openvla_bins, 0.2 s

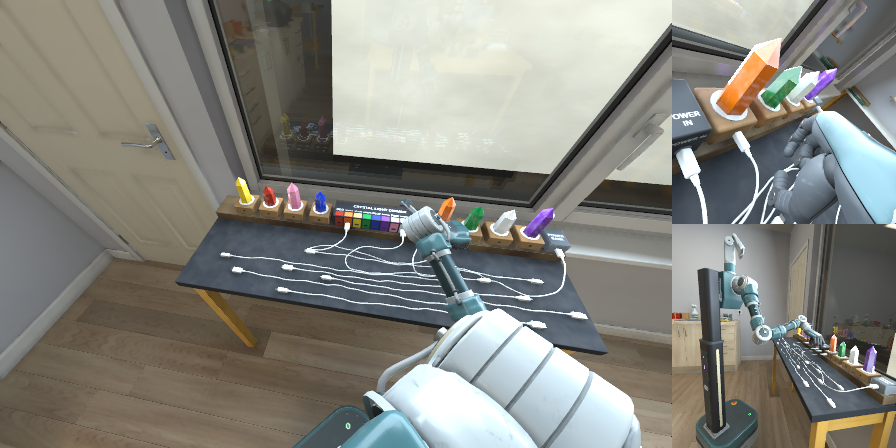R 341 66 744, 24 61 76, 90 -44 7, 8, tips 18 30 107, 18 64 108, 6 43 75, -10 40 66, -22 39 59. Base. Head -35 48. Camera 693, 0 -67 -75

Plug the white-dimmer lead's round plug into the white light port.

146 135 122 109 120 106 23 128 128 128 128 128 128 128 128 128 128 128 128 128 128 128 128 128 128 128 128
